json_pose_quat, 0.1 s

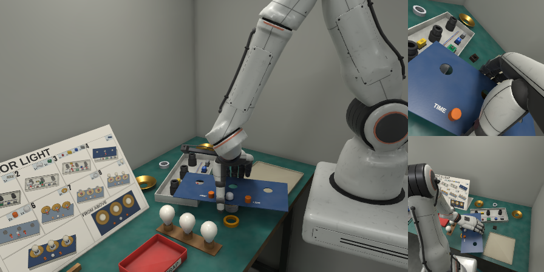R 442 -17 60, 1 -4 -100, 19 -98 4, 136, tips 22 -17 173, 30 157 173, 6 152 175, -17 155 171, -40 147 146. Base. Camera 151 775 594, 39 -84 -37, -91 -41 -1
{"arm": {"position": [0.442, -0.017, 0.060], "rotation": [0.020, 0.995, 0.096, 0.004], "gripper": 0.136, "thumb": [0.022, -0.017, 0.173], "index": [0.030, 0.157, 0.173], "middle": [0.006, 0.152, 0.175], "ring": [-0.017, 0.155, 0.171], "little": [-0.040, 0.147, 0.146]}, "base": [0.000, 0.000, 0.000]}

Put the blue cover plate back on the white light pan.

{"arm": {"position": [0.446, -0.019, 0.067], "rotation": [0.017, 0.993, 0.114, 0.001], "gripper": 0.134, "thumb": [0.019, -0.002, 0.175], "index": [0.030, 0.138, 0.178], "middle": [0.006, 0.148, 0.176], "ring": [-0.017, 0.147, 0.173]}}
